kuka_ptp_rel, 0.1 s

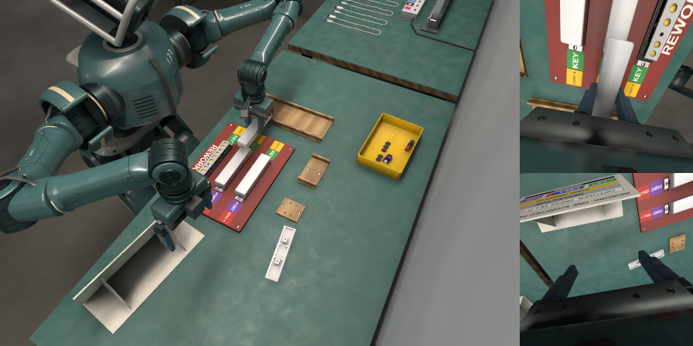R joints 116 51 -95 94 -72 104 -136, 460 -269 994, 0 0 -100, 0 100 0, 110. L joints 110 49 -108 133 -83 80 -4, 322 165 839, 0 1 -100, -100 -9 0, 33. Torso joints 258. Base. Camera 810 -506 1682, -35 50 -79, 83 56 -1

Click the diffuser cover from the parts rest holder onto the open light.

L: PTP_REL {A1 -0.56, A2 -5.00, A3 1.32, A4 -0.04, A5 0.32, A6 -0.65, A7 4.95}
L: GRIP(22.5)
